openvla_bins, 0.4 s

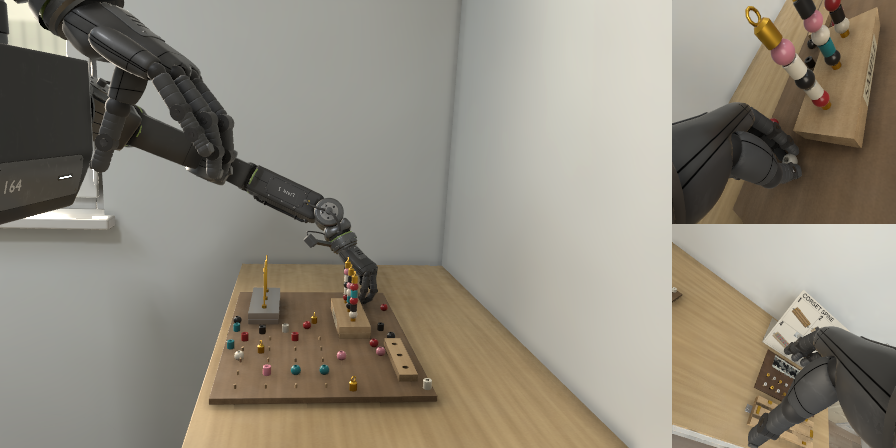R -138 -49 415, -4 98 20, 100 5 -8, 81, tips 13 -10 103, 18 89 104, 3 90 105, -11 90 102, -24 88 86. L 50 167 1173, -3 98 20, -82 -14 55, 9, tips 12 -27 105, 21 -47 106, 5 -51 105, -8 -34 53, -17 -33 48. Base. Camera 416, 3 -98 -20

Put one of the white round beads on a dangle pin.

128 128 128 128 128 128 255 128 128 128 128 128 128 128 128 128 128 128 128 128 128 128 126 116 125 128 128 128 0 128 128 128 128 129 128 128 128 128 128 127 127 128 127 127 128 128 128
